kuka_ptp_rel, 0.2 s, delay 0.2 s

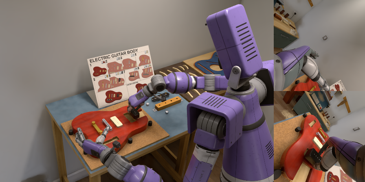R joints 74 19 -67 83 49 -54 -23, 572 34 107, 38 -12 -92, 28 96 -1, 18, tips 15 23 124, 16 68 125, 6 44 63, -10 43 56. L joints 6 26 48 115 83 -51 55, 431 432 309, 72 -69 0, -69 -71 12, 96, tips 15 12 123, 21 -106 124, 4 -106 125, -13 -107 122. Torso joints 490. Base. Camera -307 1029 1181, 53 -62 -58, -73 -68 5

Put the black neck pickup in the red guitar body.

R: PTP_REL {A1 -0.04, A2 -0.43, A3 -0.05, A4 -0.80, A5 0.03, A6 0.32, A7 -0.33}
R: GRIP(2.5)
L: PTP_REL {A1 0.05, A2 0.03, A3 -0.03, A4 -0.13, A5 0.04, A6 0.00, A7 -0.07}
